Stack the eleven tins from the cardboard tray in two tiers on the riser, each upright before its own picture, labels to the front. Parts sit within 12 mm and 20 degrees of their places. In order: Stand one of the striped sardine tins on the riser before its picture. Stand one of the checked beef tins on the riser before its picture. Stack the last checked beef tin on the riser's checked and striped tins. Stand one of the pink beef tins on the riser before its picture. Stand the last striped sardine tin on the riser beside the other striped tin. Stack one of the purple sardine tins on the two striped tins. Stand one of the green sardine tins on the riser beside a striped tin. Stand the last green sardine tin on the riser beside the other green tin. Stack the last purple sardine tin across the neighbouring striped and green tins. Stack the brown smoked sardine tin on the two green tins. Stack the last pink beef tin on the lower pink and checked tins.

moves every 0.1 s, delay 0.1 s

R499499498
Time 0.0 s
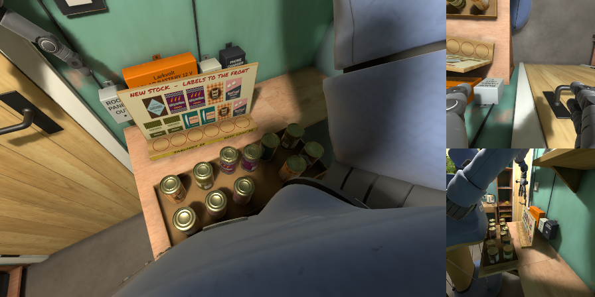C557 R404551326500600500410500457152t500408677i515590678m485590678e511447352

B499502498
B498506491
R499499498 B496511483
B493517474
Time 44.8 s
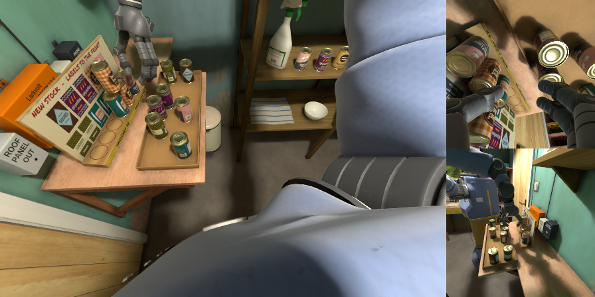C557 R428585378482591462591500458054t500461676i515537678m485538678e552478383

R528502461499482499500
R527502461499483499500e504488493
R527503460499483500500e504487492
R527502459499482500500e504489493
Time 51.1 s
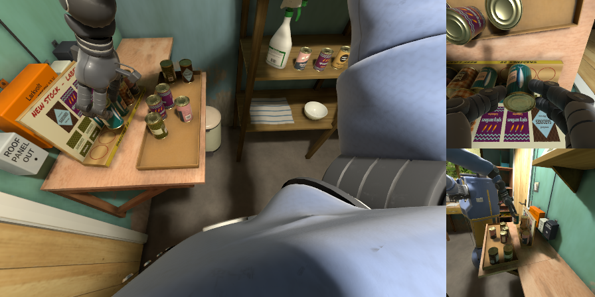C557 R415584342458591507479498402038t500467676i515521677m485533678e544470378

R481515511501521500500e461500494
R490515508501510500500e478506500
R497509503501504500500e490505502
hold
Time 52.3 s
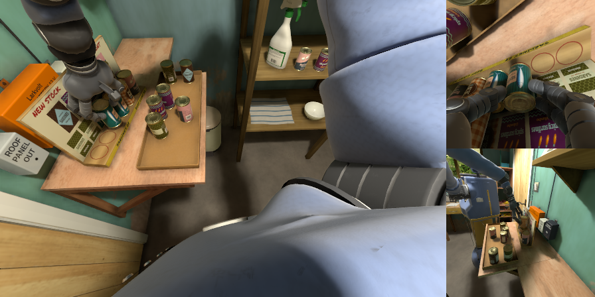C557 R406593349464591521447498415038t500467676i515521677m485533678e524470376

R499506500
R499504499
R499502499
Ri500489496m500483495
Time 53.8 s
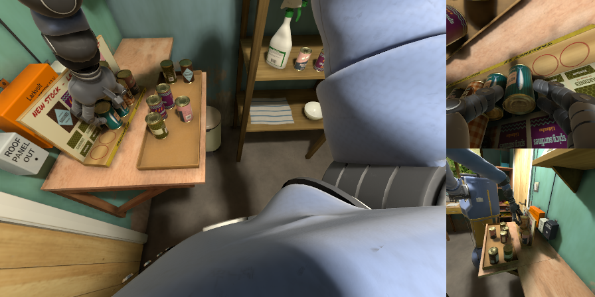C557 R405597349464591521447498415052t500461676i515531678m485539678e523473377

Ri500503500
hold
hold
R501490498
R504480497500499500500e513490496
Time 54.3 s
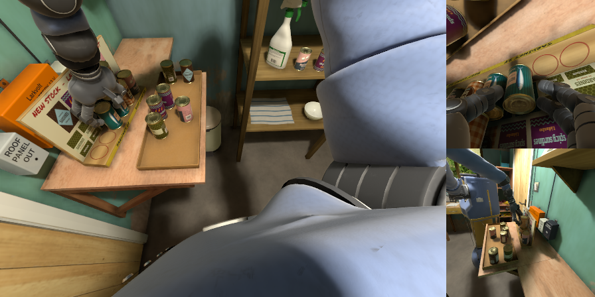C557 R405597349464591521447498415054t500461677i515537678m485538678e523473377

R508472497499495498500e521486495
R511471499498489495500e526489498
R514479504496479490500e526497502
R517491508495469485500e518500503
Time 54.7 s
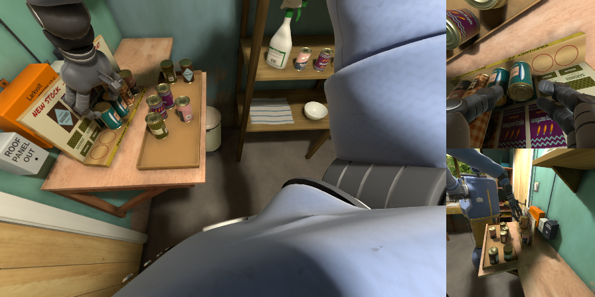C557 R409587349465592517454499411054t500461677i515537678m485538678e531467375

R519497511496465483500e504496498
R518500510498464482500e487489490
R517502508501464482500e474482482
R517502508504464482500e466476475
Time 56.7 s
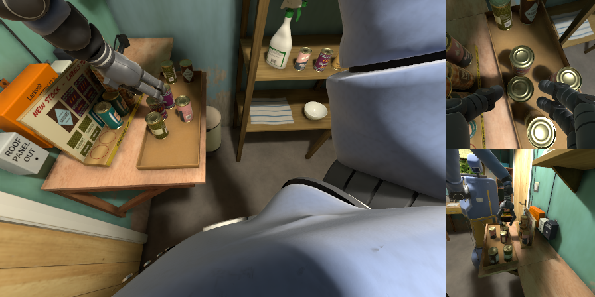C557 R438592364513590542596500471054t500461677i515537678m485538678e507442344

R500515498
R500513498
R500512498
R499507499
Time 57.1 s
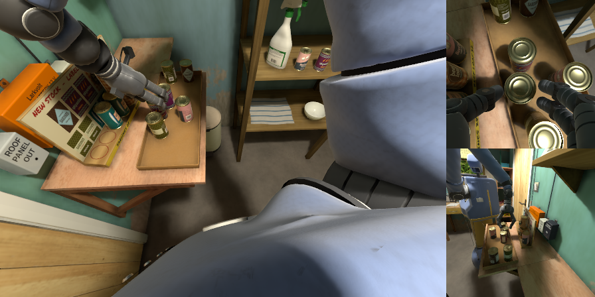C557 R438599363513590542596500471054t500461677i515537678m485538678e503446347

R499501499
hold
hold
Rt500505500i500497501m500496500
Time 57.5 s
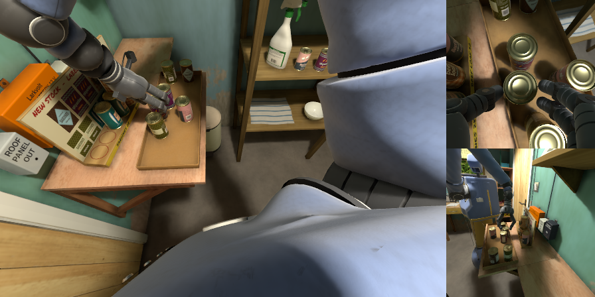C557 R438601363513590542596500471054t500461677i515537678m485538678e502447348

Ri500496501m500495500
Rt500506500i500495500m500495500
Rt500499500i500499500m500495500
Rm500495500
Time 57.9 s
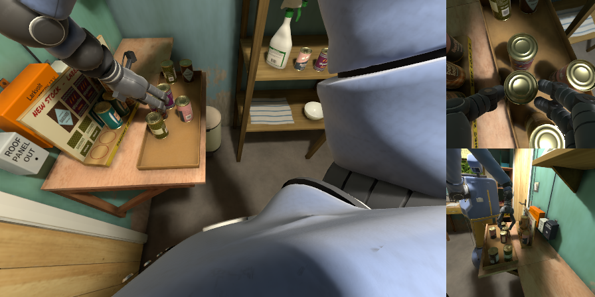C557 R438601363513590542596500471047t500465677i515535679m485533678e502447348

Rm500495500
Rm500495500
Rm500495500
Rm500495500
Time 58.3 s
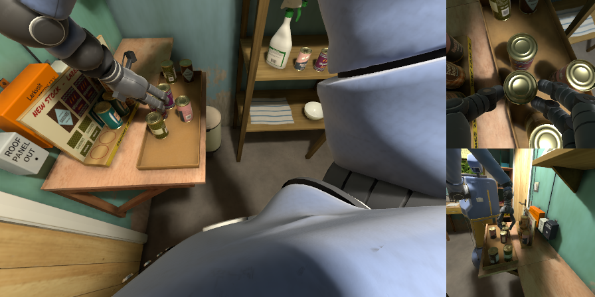C557 R438601363513590542596500471046t500463677i515536679m485528678e502447348

Rt500504499i500497499m500498499
Rt500512497i500491498m500493498
Rt500519495i500486497m500488496
Rt500520494i500484496m500486495
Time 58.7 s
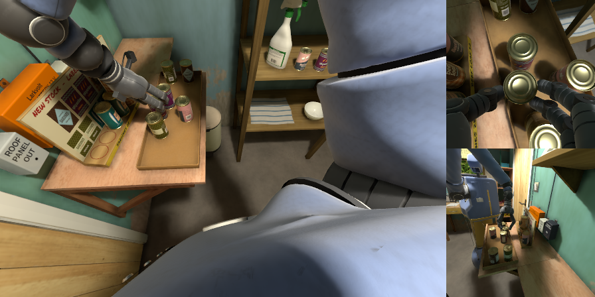C557 R438601363513590542596500471042t500465676i515534678m485525678e502447348

Rt500520494i500483496m500486495
hold
hold
R499490499e503494495
R499481499501499500500
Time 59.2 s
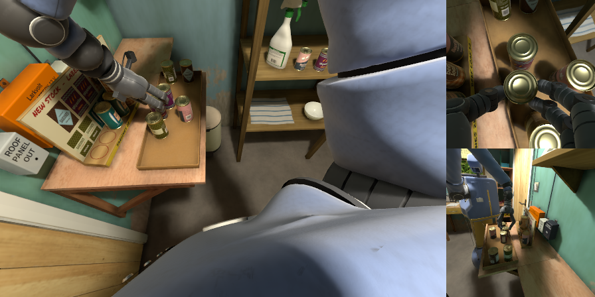C557 R438601363513590541596500471040t500466676i515534678m485524677e502447348

R494473496501494500500
R488469493500489500500
R479466491499482500500
R473466488499475500500e518484487
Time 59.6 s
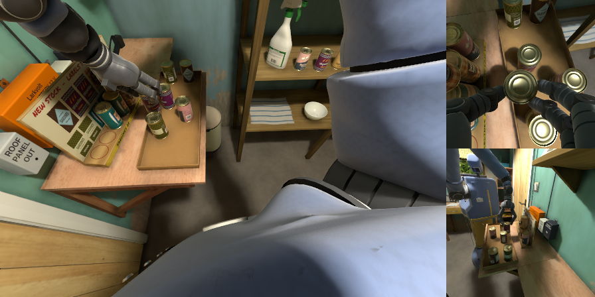C557 R434589362507590543599500483040t500466676i515534678m485524677e507441343

R469465487500471499500
R468464486500470499500
R468466487499471500500
R469469490499472500500e520494499
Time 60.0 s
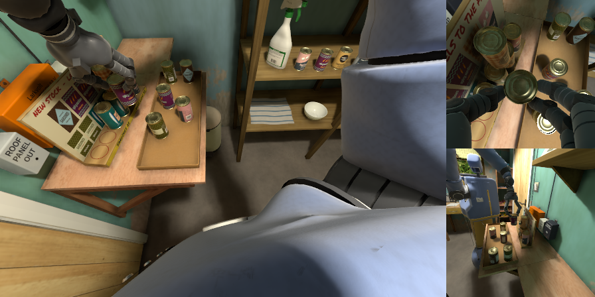C557 R420574357490590542596498527040t500466676i515534678m485524677e516434337

R471478493500475500500e513498502
R474489495500479500500e506503507
R481501499500487500500
R490509503500495501500
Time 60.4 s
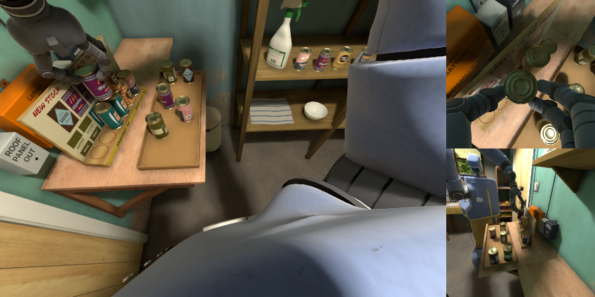C557 R408567354478591536582497557040t500466676i515534678m485524677e521432337

R496508502
hold
R501498497500500500500
hold
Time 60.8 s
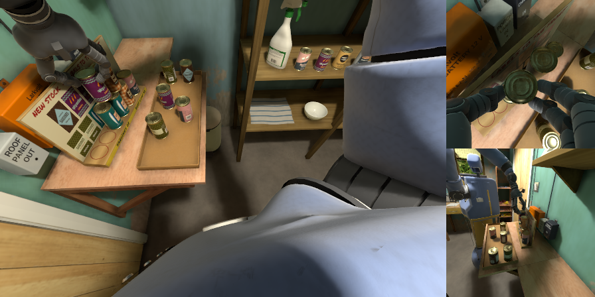C557 R406570355476591535580498561040t500466676i515534678m485524677e519434339

R499499499
R497503502500499500500
R497508503500498500500
R497509502500498500500
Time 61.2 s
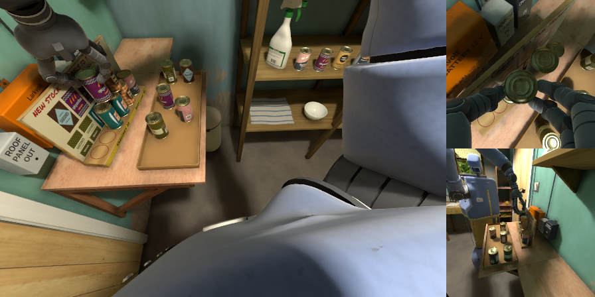C557 R406571356476591534579498561040t500466676i515534678m485524677e519435340

R498508501500498500500
R499506500
R500504499
R500502499
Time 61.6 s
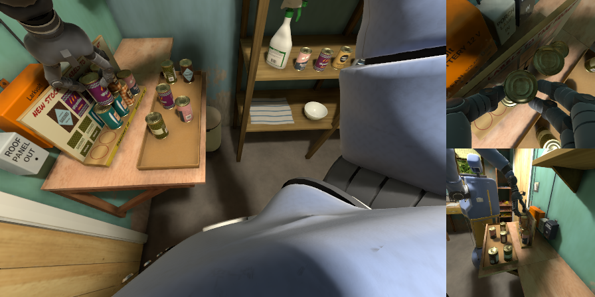C557 R405575356475591533577498563040t500466676i515534678m485524677e518437343

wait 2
Rt500510498i500491498m500493498
Rt500499500i500499500m500499500
Rt500498500i500501500m500502500
Rt500498500i500503500m500503500
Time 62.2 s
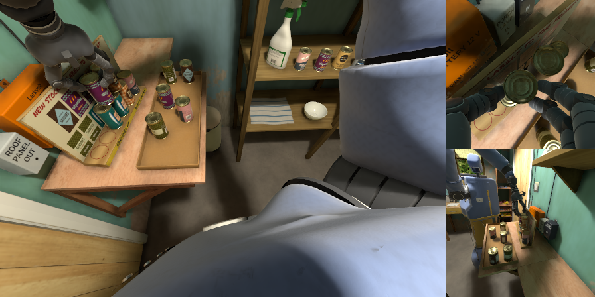C557 R405575357475591533577498563042t500464676i515534678m485524677e518438343

Rt500497500i500504500m500504500
Rt500496500i500504500m500509500
Ri500502500m500510500
Rt500499500i500499500
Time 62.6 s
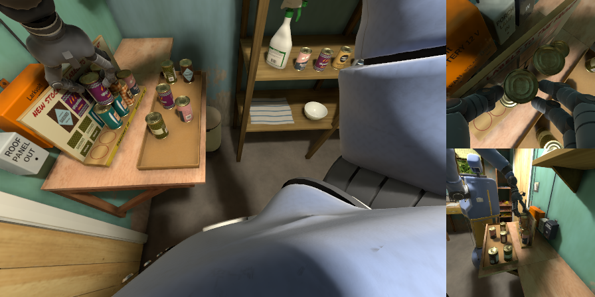C557 R405576357475591533577498563051t500461676i515538678m485531677e518438343

Ri500499500m500505501
hold
hold
R501490497
R503480495501501500500e509491491
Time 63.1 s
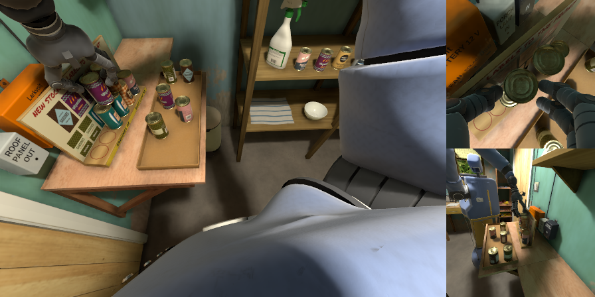C557 R405576357475591533577498563055t500460676i515538678m485537678e517438343

R508473492501506500500e510486485
R512474491500513500500e507486483
R518485492500525501500e495489481
R524499493500536501500e481494482
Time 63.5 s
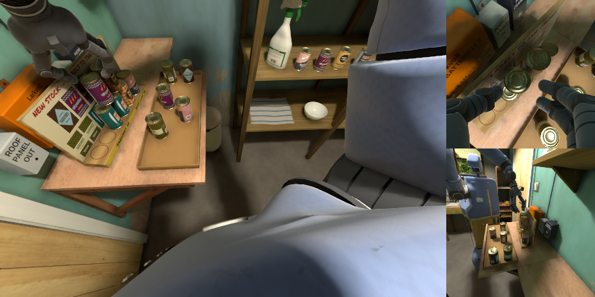C557 R409566354478591536583498555055t500460676i515538678m485538678e522432337

R524507493500540500500e473499485
R523510494501540500500e469503489
R522512495502541500500e466507493
R521514495501541499500e465511498
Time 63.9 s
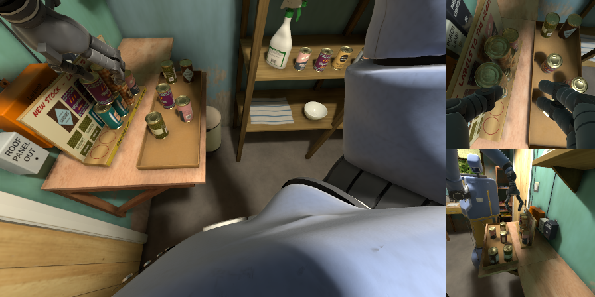C557 R420567352499590543600501500055t500460676i515538678m485538678e513430330

R519516494501541499500e466515502
R517517495502542498500
R515518495502541497500e467522510
R513518494502541497500e468516500
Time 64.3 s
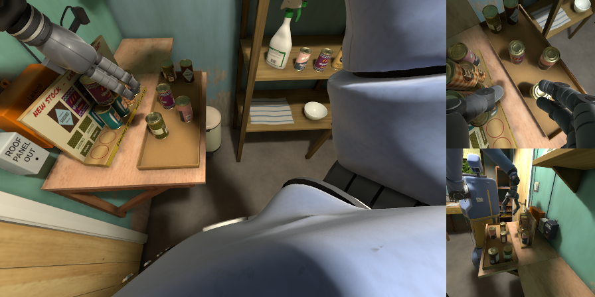C557 R430574351526589537581501441055t500460676i515538678m485538678e499436331

R512518494502541496500e471517502
R511518494502541495500e476523514
R510519495501539495500e480523514
R508519496500536494500e486524519
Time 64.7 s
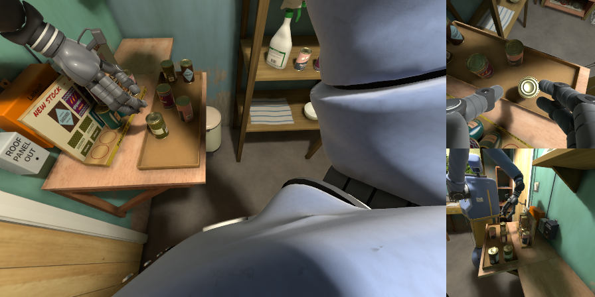C557 R436583348548587516530501405055t500460676i515538678m485538678e489444334

R506516496500528495500e493524525
R504513497500518497500e498520523
R502507497500509499500
hold
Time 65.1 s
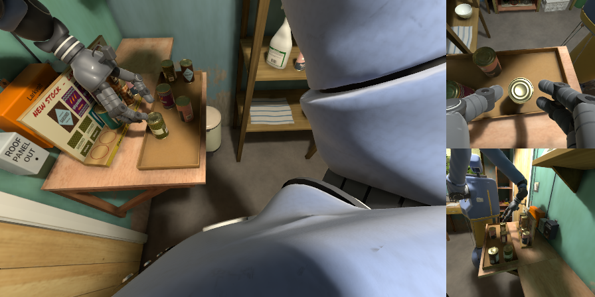C557 R439590346555583493487500401055t500460676i515538678m485538678e486453343

hold
hold
R500505499
R501511499
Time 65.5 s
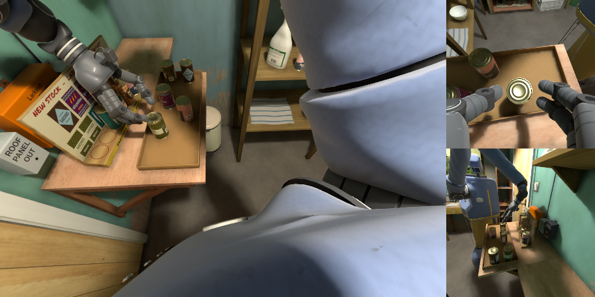C557 R439591346555583492485500401055t500460676i515538678m485538678e486454344

R501513499
R500512499
R500512499
R500511499
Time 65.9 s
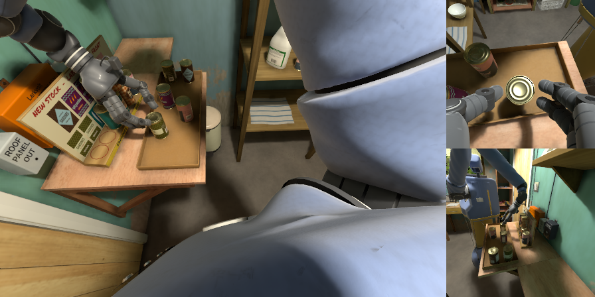C557 R440596346555583492485500401055t500460676i515538678m485538678e485458347

R500511499
R499510498
R499505498
R500500499500500500500
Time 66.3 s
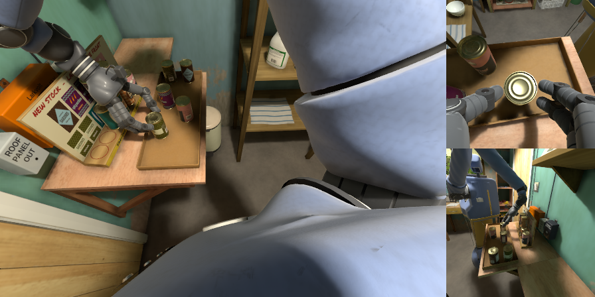C557 R440602346555583492485500401055t500460676i515538678m485538678e483461350

R500499499
hold
Rt500504501i500495500m500495500
Rm500494500
Rt500505500i500495500m500494500
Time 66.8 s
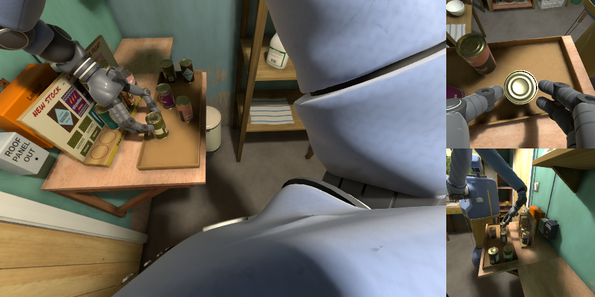C557 R440602346555583492485500401053t500461676i515537678m485537678e483462350

Rt500500499i500499500m500494500
Rm500494500
Rm500494500
Rm500494499
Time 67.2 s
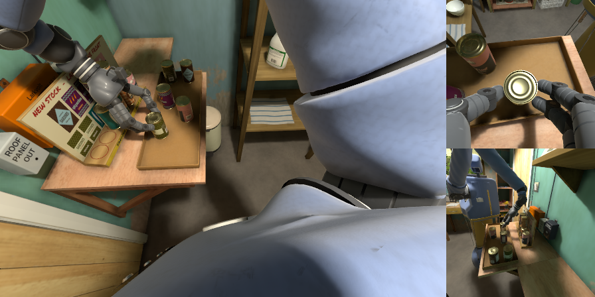C557 R440602346555583492485500401047t500463676i515535679m485529678e483462350

Rt500503500i500497499m500497499
Rt500512498i500491498m500493498
Rt500519495i500486496m500488496
Rt500520494i500485496m500486495
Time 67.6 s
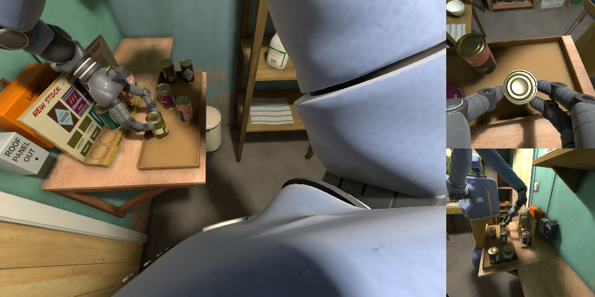C557 R440602346555583492485500401043t500464676i515533678m485526678e483462350

Rt500520494i500484496m500485495
hold
hold
R499489499
R499480498500498500500e500486486
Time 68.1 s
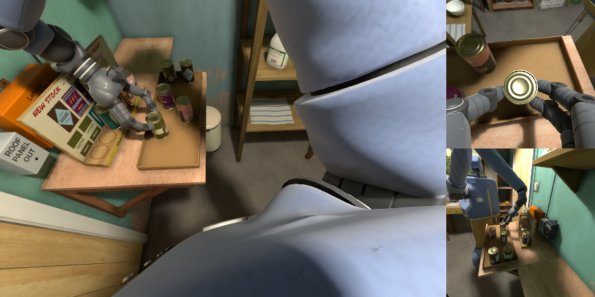C557 R440602346555583492485500401042t500465676i515533678m485525678e484462350

R496477495500487502500
R492479492500475503500
R489483489500466504500
R487488488499462504500e497474464
